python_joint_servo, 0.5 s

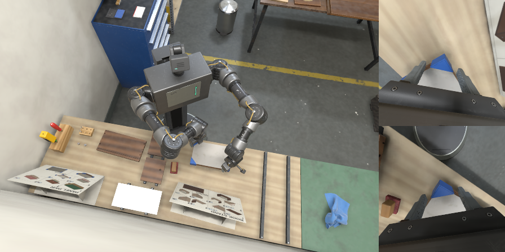R joints 100 -6 -111 119 -66 -2 -160, 350 3 91, 1 0 -100, -21 98 0, 76. L joints 101 9 -123 79 -61 16 -6, 587 125 92, 0 0 -100, 22 -98 0, 76. Torso joints 733. Base. Camera 786 -252 1518, -36 16 -92, 38 92 1
right.servo_j([1.747, -0.108, -1.936, 2.069, -1.154, -0.029, -2.786])
right.gripper.move(0.076)
left.servo_j([1.761, 0.154, -2.140, 1.386, -1.069, 0.279, -0.103])
left.gripper.move(0.076)
torso.move(0.733)
base.move(0.000, 0.000, 0.000)

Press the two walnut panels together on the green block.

right.servo_j([1.781, -0.100, -1.904, 2.090, -1.164, 0.007, -2.769])
left.servo_j([1.791, 0.160, -2.126, 1.401, -1.091, 0.299, -0.099])
base.move(0.000, 0.000, -0.001)
